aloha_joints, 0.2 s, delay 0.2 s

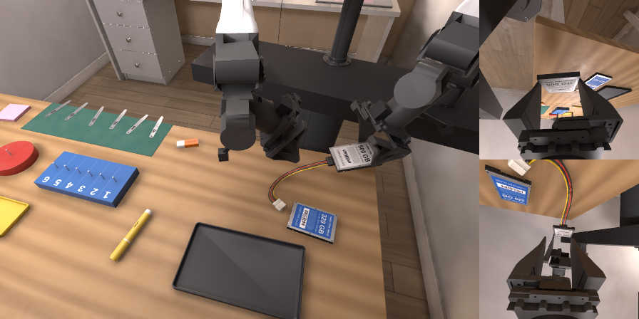R joints 25 45 75 60 34 -90, 414 -5 118, -36 75 -56, -90 -43 1, 48. L joints 24 2 137 19 73 -31, 313 153 89, 20 -42 -89, 86 51 -5, 69. Camera 807 61 530, -59 -29 -75, -43 90 -2
[0.425, 0.036, 2.389, 0.334, 1.269, -0.539, 0.92, 0.439, 0.788, 1.315, 1.055, 0.595, -1.576, 0.64]

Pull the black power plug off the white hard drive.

[0.435, 0.079, 2.401, 0.121, 1.207, -0.524, 0.79, 0.449, 0.785, 1.277, 1.130, 0.520, -1.633, 0.64]
